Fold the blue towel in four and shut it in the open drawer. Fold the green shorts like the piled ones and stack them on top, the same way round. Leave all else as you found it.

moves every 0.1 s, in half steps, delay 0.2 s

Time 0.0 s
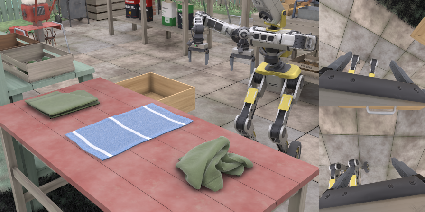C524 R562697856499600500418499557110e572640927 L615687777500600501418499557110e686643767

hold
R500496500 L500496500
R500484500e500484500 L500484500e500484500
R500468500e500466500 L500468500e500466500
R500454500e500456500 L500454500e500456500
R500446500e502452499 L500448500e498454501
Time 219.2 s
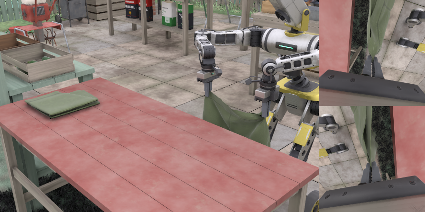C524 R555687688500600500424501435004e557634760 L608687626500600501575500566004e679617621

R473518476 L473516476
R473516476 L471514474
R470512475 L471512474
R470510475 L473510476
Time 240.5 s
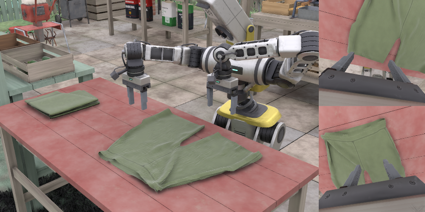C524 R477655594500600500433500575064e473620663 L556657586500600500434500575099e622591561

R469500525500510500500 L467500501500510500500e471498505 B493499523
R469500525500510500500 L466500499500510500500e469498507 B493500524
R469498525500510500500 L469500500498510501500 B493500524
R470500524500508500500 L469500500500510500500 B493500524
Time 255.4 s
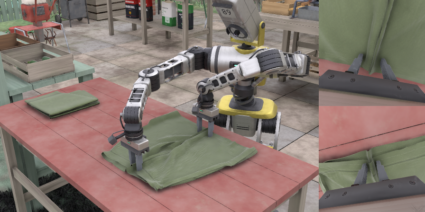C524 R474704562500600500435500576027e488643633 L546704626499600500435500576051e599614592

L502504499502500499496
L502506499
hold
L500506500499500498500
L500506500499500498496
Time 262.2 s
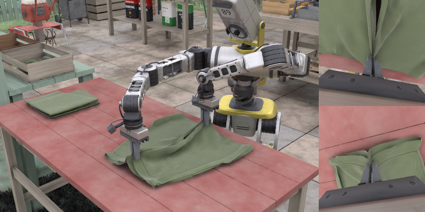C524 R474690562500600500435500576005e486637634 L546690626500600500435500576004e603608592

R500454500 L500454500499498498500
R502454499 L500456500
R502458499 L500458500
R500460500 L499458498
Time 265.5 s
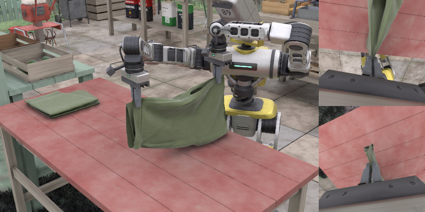C524 R478640568500600500446500584005e492613634 L558640619500600500446500584004e626591590

R518480522500516500500e486478524 L542480476499516498500
R518486522500516500500e484484525 L543488473499516498500
R519494523500518500500e481488528 L544494472502518499500
R520498525502518499500e483486529 L544498472502518499500
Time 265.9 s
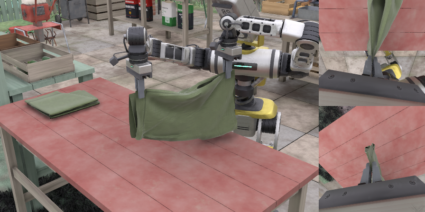C524 R482635573500600500456500590005e489609639 L568635614500600500457500590004e635591587

R521498526502518499500e484486531 L543500470500518500500
R524498527500518500500e485484533 L543500470500518500500
R525500528500518500500e487484531 L543500470499518498500
R525500528502520499500e489490527 L542500469499518498500
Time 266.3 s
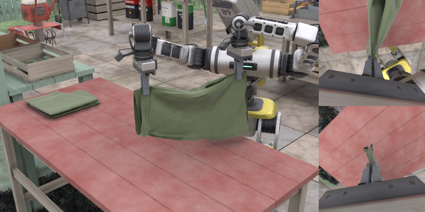C524 R486635578500600500469500595005e485606646 L577635607500600500470499595004e645595584

R527498527502520499500e489496524 L540498467500518500500
R527498527500518500500e492490525 L540498467500520500500
R530498527500518500500e494484528 L539500469500520500500e541512500
R531498529500518500500e494486525 L536500468499518498500e543502506
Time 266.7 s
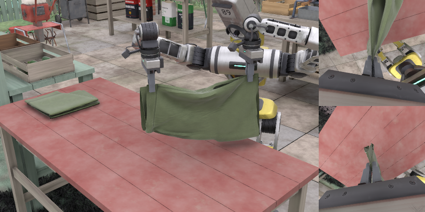C524 R492635584500600500483500599005e482604652 L586635600500600500483500599004e655599581

R531498529500518500500 L536498468499518498500e539506504
R531500529502518499500 L536498468500518500500e535514502
R533500528502518499500 L533500468500518500500e535508505
R531498526500518500500 L530500468500518500500e533502509
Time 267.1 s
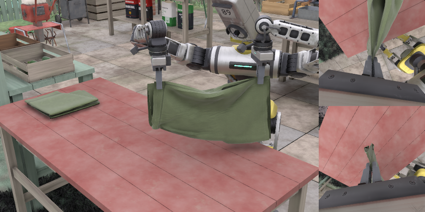C524 R499635590499600500497500600005e481602657 L594635593500600500498500600004e664601582

R531498526500518500500 L529498472500518500500e530502509
R531498526502516499500 L527498473499516498500e526502510
R532500523502516499500 L526500471499516498500e524498511
R532500523500516500500 L524500473500516500500e522502508
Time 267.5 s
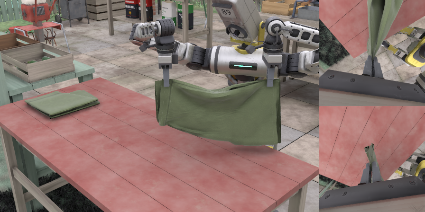C524 R506635596500600500511500599005e480601660 L601635586500600500511500599004e670602584

R530498522500514500500 L523498474500514500500
R529498520500514500500 L521498478500512500500
R528500519500514500500 L518500478500512500500
R525500518500512500500 L518500481500512500500e513502507
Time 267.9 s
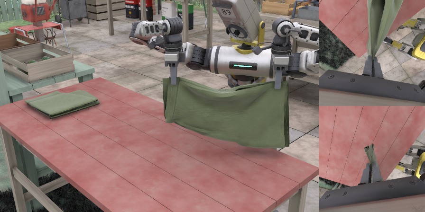C524 R513635601500600500522500598005e480599662 L606635580500600500522500598004e675603585

R524498517502510499500 L515500483500512500500e513494510
R523498515502510499500 L513498484499510498500e509494508
R520500512501508502500 L511498486499508498500
R516500510501506502500 L508500488500508500500
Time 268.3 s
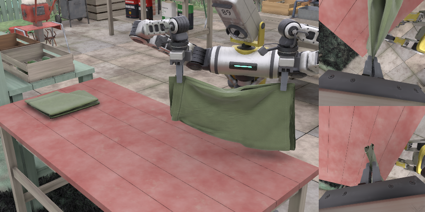C524 R519635605500600500530500595005e481598663 L610635576500600500531500595004e677603586

R509498505500504500500 L505500493
hold
hold
R498500501
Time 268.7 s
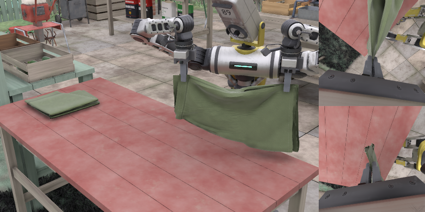C524 R522635606500600500534500594005e481597663 L611635573500600500535500594004e678604587

B495500494
B484500483
B471501468
B460502455
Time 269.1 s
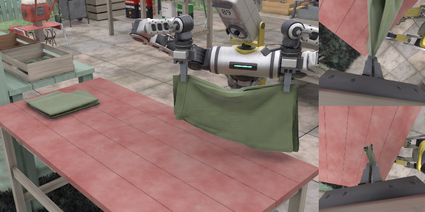C524 R521635608500600500535500594005e482598669 L610635574500600501536499593004e677604587

L500498503 B451502444
R500498503 L498498501 B444503437
B439504432
B437504430
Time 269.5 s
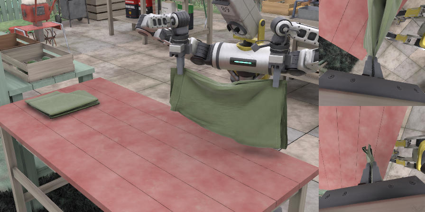C524 R520635638500600500549500587005e491598707 L603635591500600501549499587004e669604594

R501498502 B439504431
R500500500500502500500 B444504436
B450503444
B459502454
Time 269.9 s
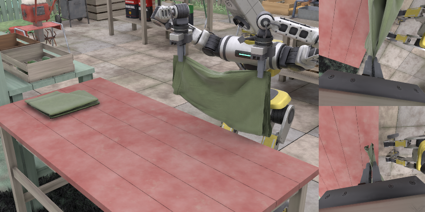C524 R526635680500600500566500575005e512598753 L597635617500600500566500575004e663604606

B470501466
B483500480
R499500496 L499502496
R499500496
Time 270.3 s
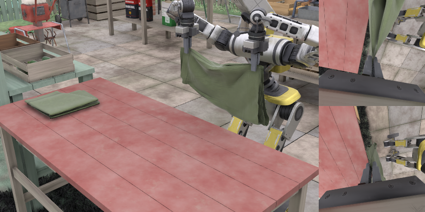C524 R534635705500600500576500565005e526598775 L596635633500600500576500565004e660604612

L500500497
L503498500
hold
hold
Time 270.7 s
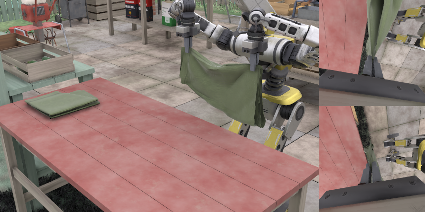C524 R534635705500600500576500565005e526598774 L596635632500600500576500565004e660604612

hold
hold
hold
hold
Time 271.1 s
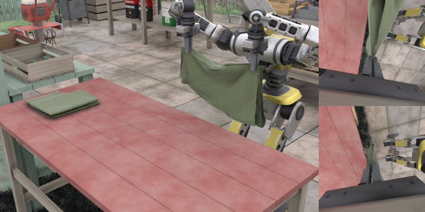C524 R534635705500600500576500565005e526598774 L596635633500600500576500565004e660604612

hold
hold
hold
hold
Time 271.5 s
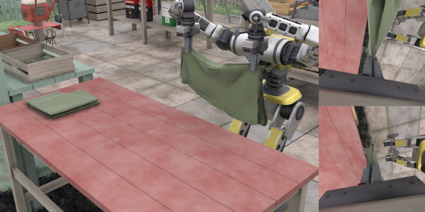C524 R534635705500600500576500565005e526598774 L596635633500600500576500565004e660604612

hold
hold
hold
hold
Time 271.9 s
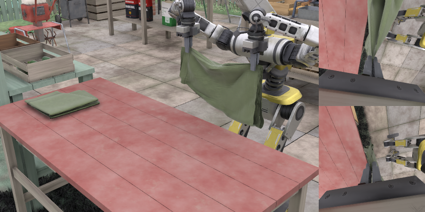C524 R534635705500600500576500565005e526598774 L596635633500600500576500565004e660604612

hold
hold
hold
hold
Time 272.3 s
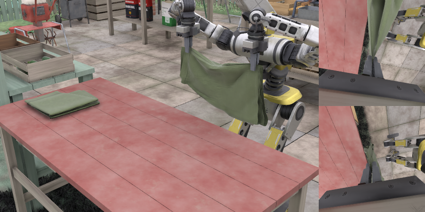C524 R534635705500600500576500565005e526598774 L596635633500600500576500565004e660604612

hold
hold
hold
hold
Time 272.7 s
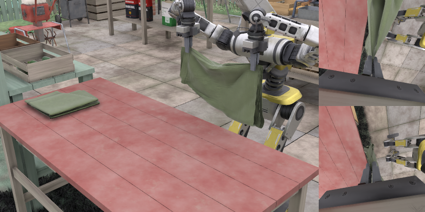C524 R534635705500600500576500565005e526598774 L596635633500600500576500565004e660604612

hold
hold
hold
hold
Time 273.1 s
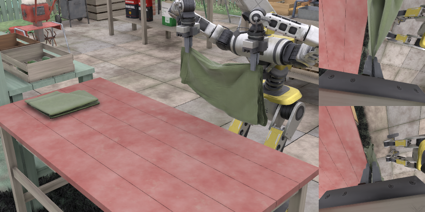C524 R534635705500600500576500565005e526598774 L596635633500600500576500565004e660604612

hold
hold
hold
hold
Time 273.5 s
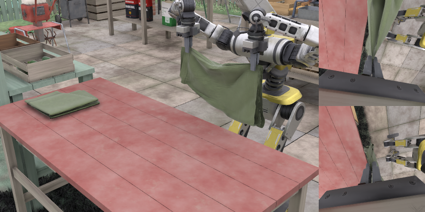C524 R534635705500600500576500565005e526598774 L596635633500600500576500565004e660604612

hold
hold
hold
hold
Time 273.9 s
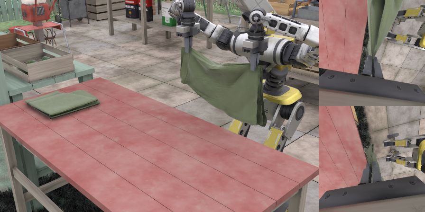C524 R534635705500600500576500565005e526598774 L596635633500600500576500565004e660604612

hold
hold
hold
hold
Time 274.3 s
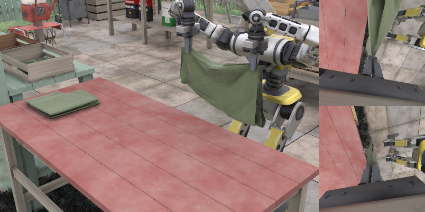C524 R534635705500600500576500565005e526598774 L596635633500600500576500565004e660604612

hold
hold
hold
hold
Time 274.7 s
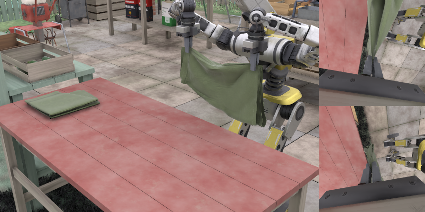C524 R534635705500600500576500565005e526598774 L596635633500600500576500565004e660604612

hold
hold
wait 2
R503514497 L503514500
R506528498 L506528498
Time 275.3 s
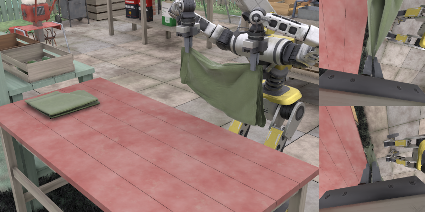C524 R534635705500600500576500565005e526598774 L596635633500600500576500565004e660604612

R506534498 L507534497
R506534498 L507534497
R507536497 L509536498
R507536497 L509536498
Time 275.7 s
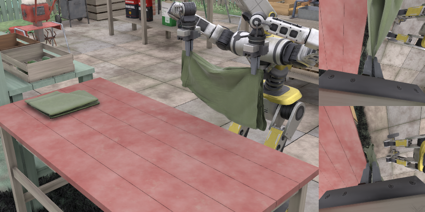C524 R535641704500600500576500565005e525600774 L597641632500600500576500565004e663608610

R506538498 L507538497
R506540498 L506538498
R506540498 L506540498
R507540497 L506540498e513512497
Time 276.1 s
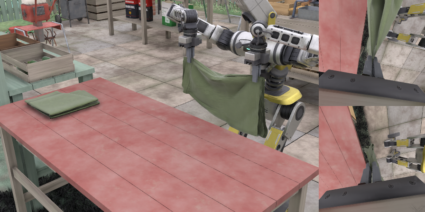C524 R537649704500600500576500565005e523603774 L599650632500600500576500565004e665612609

R506542498 L506542498
R505542496e496506495 L506540498
R505542496 L505542496
R506542498 L505542496
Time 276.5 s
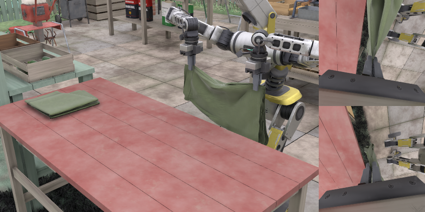C524 R538659703500600500576500565005e522605773 L600659631500600500576500565004e667615608

R504544499 L506544498
R502542499 L504544499
R502542499 L502542499
R502542499 L502542499
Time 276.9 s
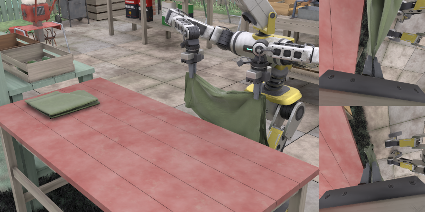C524 R539668702500600500576500565005e520608772 L601669631500600500576500565004e669620607

R502542499 L502542499
R502542499502500499500 L502540499
R497544497505500496500 L498542494503500495500e492512496
R492544491507500492500 L494546489508500491500e482510497
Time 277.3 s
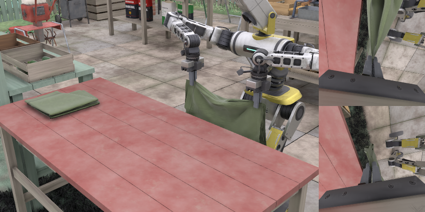C524 R539678702500600500576500565005e518612770 L601678630500600500576500565004e669624606

R489544483508500491500 L489544483508500491500
R485540479508500491500 L487540477508500491500
R483532475508500488500e497514461 L483530475508502491500
R481524474508500488500 L480522475510502490500
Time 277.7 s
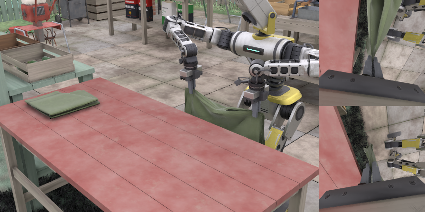C524 R537688699506600506575492565005e517617763 L600688627507600505575491565004e664627605

R479514474511500488500 L477514475510500487500
R474510474513500487500 L474510474511500486500
R470508475511500486500 L471508477511500486500
R468506477510500487500 L470504475510500487500
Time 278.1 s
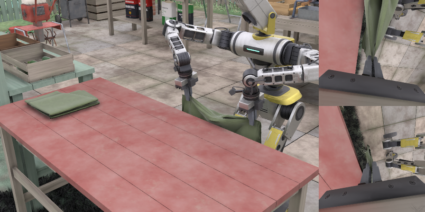C524 R533693694515598513574480564005e516620754 L595693622516598513574480564004e655629605

R470504475510500487500 L470502475511500488500
R470502475510500490500 L470502475510500490500
R471502477508500491500 L471504477507500489500e450504512
R472504479507500492500 L473502476507500492500e453504512
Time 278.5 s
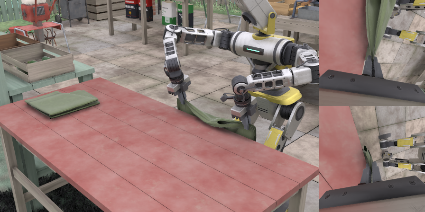C524 R526694688526594521571467562005e517625745 L588694616525594522571467562004e644631607

R474504477506500495500 L474502477505500493500e454504514
R474502477506500495500 L474504477505500493500
R474502477505500493500 L475500479505500493500
R475500479503500495500 L476500480503500495500
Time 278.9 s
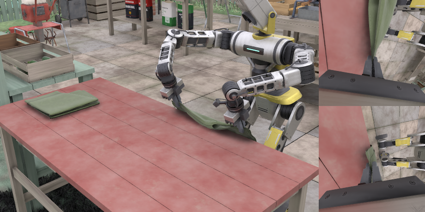C524 R520695683531591526569459560005e520629736 L582695611531591526569459560004e633632610

R476500480505500496500 L476500480503500495500
R479500484505500496500 L479500481503500495500
R488502489 L488500489
hold
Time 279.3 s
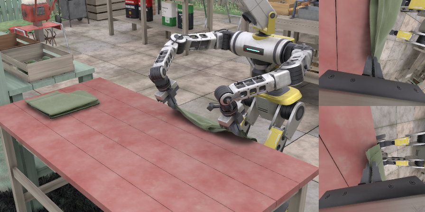C524 R515695679535589529567454558005e524633727 L577695607535589530567454558004e624635614

L500500500500500500500
hold
hold
hold
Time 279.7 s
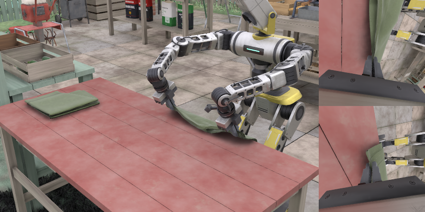C524 R514695678536589530567454558005e524633726 L576695606536588530567453558004e623635615

B505500500
B515500500
R497500500502500499500 B527500501
B538500501
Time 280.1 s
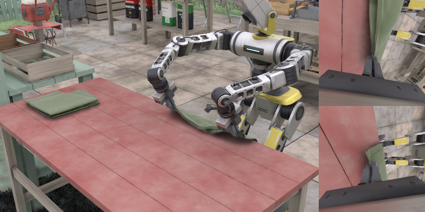C524 R513695677535589530567454558005e522633724 L575695606536589530567453558004e621635613

R499502498 B548500500
B556500500
B561500501
L499500498 B562500501
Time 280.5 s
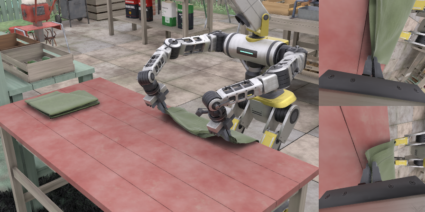C524 R499695665536588530567453558005e507633710 L561695594536588530567453558004e606635600

B562500501
B559500500
B553500500
B544500501
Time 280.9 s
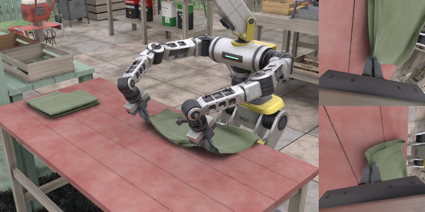C524 R478695647536588530567453558005e486633692 L541695575536588530566453558004e585635582

B535500501
B523500500
B511500500
hold
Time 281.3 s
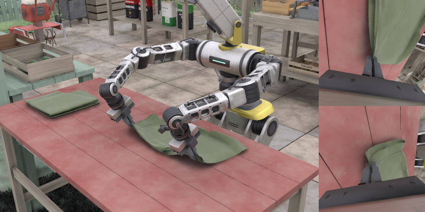C524 R464695634536588531566453558005e474633681 L527695563536588530566453558004e573635571

hold
hold
hold
hold
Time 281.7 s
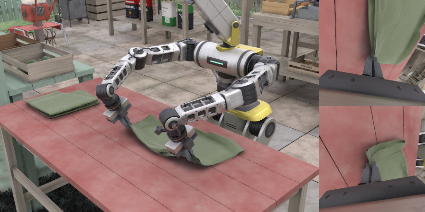C524 R463695633536588530566453558005e474633681 L526695562536588530566453558004e573635571

R497504497 L497504497
R493510495 L493510495502500499500
R492514493502500499500 L492514493
R491514492 L491514492
